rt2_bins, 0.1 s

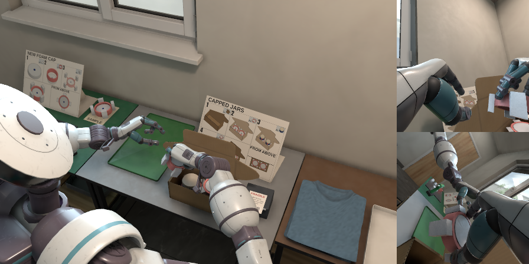R 622 112 253, 37 52 -77, -18 85 49, 55, tips 21 5 153, 21 105 154, 8 54 84. L 645 251 276, 50 -68 -53, -66 10 -74, 19, tips 21 -31 153, 22 -85 155, 9 -55 93. Base. Camera -129 -640 1376, 56 48 -68, 63 -77 -2

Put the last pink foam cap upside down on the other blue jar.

0 132 125 118 113 122 137 169 128 128 128 128 128 128 128 128 128 130 130 126 144 117 125 213 128 128 128 128 128 128 128 128 128 128 128 128
